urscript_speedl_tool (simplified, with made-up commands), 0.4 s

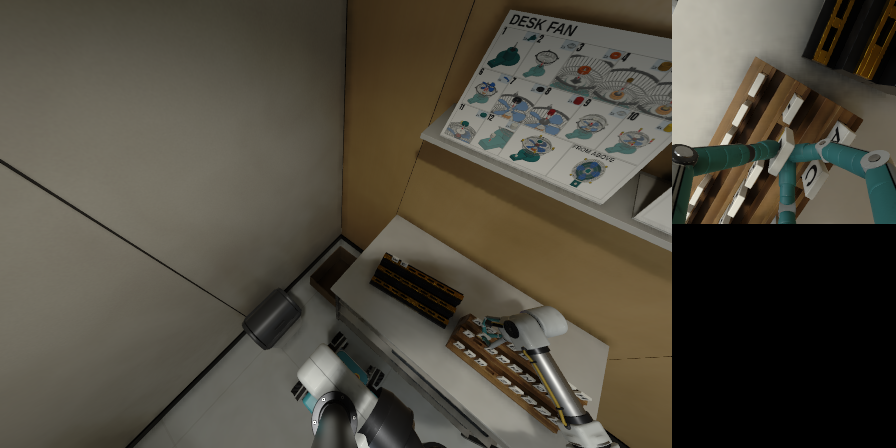R 578 970 126, 0 100 1, 66 0 75, 3, tips 0 -10 198, 4 6 197, -4 6 196. Base. Camera 1127, 0 83 56, 100 1 0

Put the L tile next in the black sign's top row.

speedl(in_tool([0.256, 0.059, -0.062, 0.00, -0.01, -0.09]), a=5)
rq_move(198)
set_thumb([0.000, 0.000, 0.000])
set_index([0.000, 0.000, 0.000])
set_middle([0.000, 0.000, 0.000])
set_base([0.000, 0.000, 0.000])
